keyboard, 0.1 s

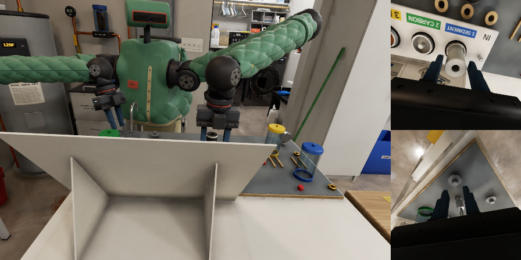R -281 343 731, 26 95 -15, 48 0 88, 28. L 71 296 515, -1 100 0, 100 1 2, 50. Base. Camera 1314, 3 43 90, 100 -6 0

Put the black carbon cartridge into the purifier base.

L> r4
